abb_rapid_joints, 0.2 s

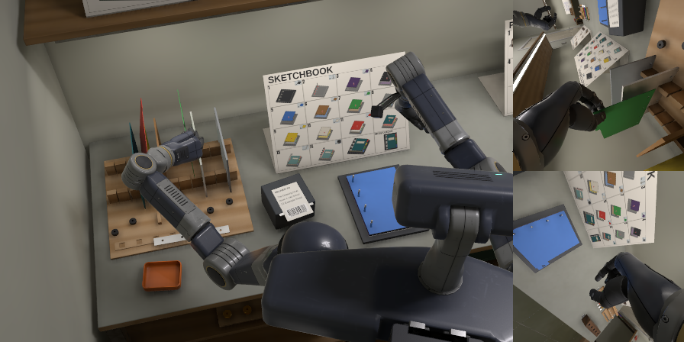R joints -23 90 -44 25 22 -99 -15, 621 19 290, -10 -65 -75, 73 47 -50, 9, tips 15 30 124, 15 64 126, 6 44 74, -10 40 66, -21 39 60. L joints 65 52 -3 58 68 -89 -142, 511 619 223, 82 33 -47, -37 93 1, 0, tips 17 -42 123, 22 -53 124, 5 -53 124, -10 -40 66, -22 -39 59. Torso joints 602. Base. Camera -494 141 1422, 61 18 -77, 23 -97 -4
T_ROB_R: MoveAbsJ [-22.8,89.8,-43.8,25.1,21.9,-99.1,-14.6], vmax, fine, tool0;
T_ROB_R: g_MoveTo 9.1;
T_ROB_R: Set_thumb [14.9,29.6,124.2];
T_ROB_R: Set_index [15.2,63.6,125.5];
T_ROB_R: Set_middle [6.4,43.8,74.1];
T_ROB_R: Set_ring [-9.6,40.0,66.2];
T_ROB_R: Set_little [-21.3,39.3,59.6];
T_ROB_L: MoveAbsJ [64.9,51.5,-3.2,57.9,68.3,-89.1,-141.5], vmax, fine, tool0;
T_ROB_L: g_MoveTo 0.0;
T_ROB_L: Set_thumb [17.1,-42.1,123.3];
T_ROB_L: Set_index [22.4,-53.1,123.6];
T_ROB_L: Set_middle [4.9,-52.7,123.6];
T_ROB_L: Set_ring [-9.7,-40.4,65.8];
T_ROB_L: Set_little [-21.5,-38.8,59.3];
Set_torso [601.8];
Set_base [0.0,0.0,0.0];

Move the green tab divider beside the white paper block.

T_ROB_R: Set_thumb [14.9,29.9,124.2];
T_ROB_R: Set_index [15.5,63.7,125.7];
T_ROB_R: Set_middle [6.4,43.7,74.1];
T_ROB_R: Set_ring [-9.6,40.0,65.8];
T_ROB_R: Set_little [-21.1,39.3,59.7];
T_ROB_L: MoveAbsJ [64.8,51.1,-3.5,58.6,67.9,-88.8,-141.6], vmax, fine, tool0;
T_ROB_L: Set_thumb [19.9,-63.0,113.5];
T_ROB_L: Set_index [20.2,-40.9,117.4];
T_ROB_L: Set_middle [5.0,-43.2,118.1];
T_ROB_L: Set_ring [-9.8,-40.4,65.9];
T_ROB_L: Set_little [-20.8,-39.5,59.4];
Set_base [0.1,-0.2,0.0];
